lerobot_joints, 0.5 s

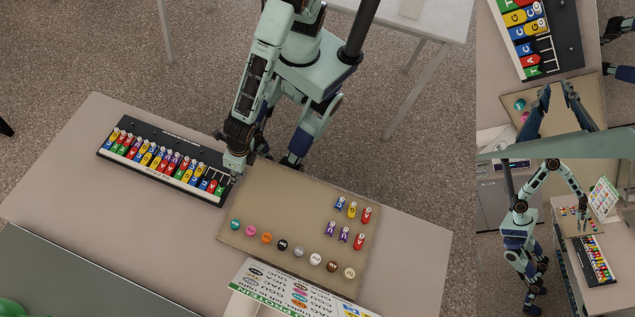R joints -22 37 -4 113 5 30 83, 454 137 86, 0 -1 -100, -93 -36 0, 28. Torso joints 413. Base. Camera 857 513 1188, -36 -33 -87, -71 71 2
{"j1.pos": -21.7, "j2.pos": 37.3, "j3.pos": -4.4, "j4.pos": 113.2, "j5.pos": 4.8, "j6.pos": 29.8, "j7.pos": 82.9, "grip.pos": 20, "t1.pos": 413.3, "forward.pos": 0.0, "left.pos": 0.0, "turn_left.pos": 0.0}

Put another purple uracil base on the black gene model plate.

{"j1.pos": -37.8, "j2.pos": 38.7, "j3.pos": -5.4, "j4.pos": 110.3, "j5.pos": 6.5, "j6.pos": 31.6, "j7.pos": 96.8, "grip.pos": 20, "t1.pos": 413.3, "forward.pos": -0.1, "left.pos": -0.1, "turn_left.pos": 0.0}
